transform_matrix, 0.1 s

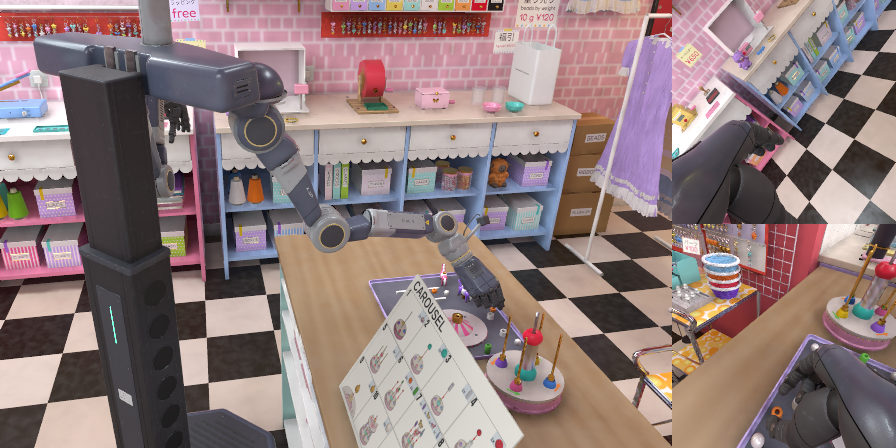R 455 -657 36, 39 -27 -88, -58 -82 0, 14, tips 15 27 124, 15 67 125, 6 44 74, -10 40 66, -21 39 59. L 410 369 289, 0 0 -100, -92 -39 1, 96, tips 15 12 123, 21 -106 124, 4 -106 125, -13 -107 122, -28 -104 102. Base. Camera -823 -962 858, 77 47 -44, 53 -85 3
right matrix: 0.721 -0.576 0.386 0.455 -0.508 -0.818 -0.270 -0.657 0.471 -0.001 -0.882 0.036; gripper: 0.014; thumb: 0.015 0.027 0.124; index: 0.015 0.067 0.125; middle: 0.006 0.044 0.074; ring: -0.010 0.040 0.066; little: -0.021 0.039 0.059
left matrix: 0.393 -0.920 -0.004 0.410 -0.920 -0.393 -0.004 0.369 0.002 0.006 -1.000 0.289; gripper: 0.096; thumb: 0.015 0.012 0.123; index: 0.021 -0.106 0.124; middle: 0.004 -0.106 0.125; ring: -0.013 -0.107 0.122; little: -0.028 -0.104 0.102
base: 0.000 0.000 0.000

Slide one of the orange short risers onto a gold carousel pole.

right matrix: 0.721 -0.576 0.385 0.454 -0.509 -0.817 -0.270 -0.657 0.470 -0.001 -0.883 0.025
left matrix: 0.393 -0.920 -0.005 0.410 -0.920 -0.393 -0.004 0.369 0.002 0.006 -1.000 0.289
